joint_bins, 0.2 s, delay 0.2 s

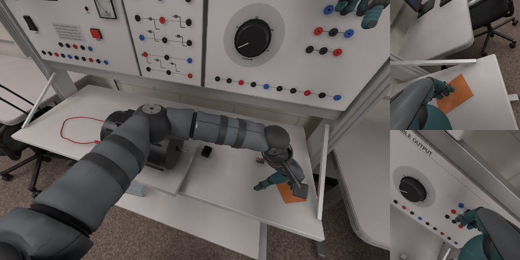R joints 134 19 -86 54 -88 99 -145, 505 -115 1274, 0 0 -100, 100 0 0, 96, tips 15 -12 123, 21 106 124, 4 106 125, -13 107 122, -28 104 102. L joints 85 4 -97 83 78 -55 18, 420 -136 854, -6 13 -99, -42 89 14, 96, tips 15 12 123, 21 -106 124, 4 -106 125, -13 -107 122, -28 -104 102. Torso joints 683. Camera 132 24 1326, 66 22 -72, 31 -95 0

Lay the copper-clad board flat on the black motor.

129 127 128 125 128 129 127 255 128 128 128 128 128 128 128 128 128 128 128 128 128 128 128 129 128 125 128 129 131 128 255 128 128 128 128 128 128 128 128 128 128 128 128 128 128 128 126
